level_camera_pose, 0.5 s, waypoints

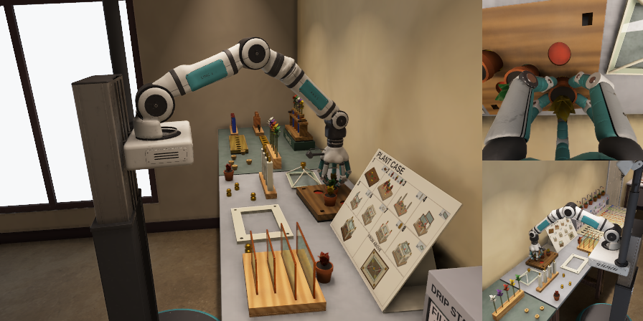R 338 544 1342, -1 100 1, 78 0 63, 40, tips 0 -28 146, 27 -8 146, 17 23 146, -17 22 146, -27 -9 146. Base. Camera 1430, -1 31 95, 100 5 0
R584636586499600501578500563040t500500500i500500500m500500500r500500500l500500500 B500500500

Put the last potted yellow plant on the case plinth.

R584636586499600501578500563052t500494500i506498500m503504500r497505500l494498500
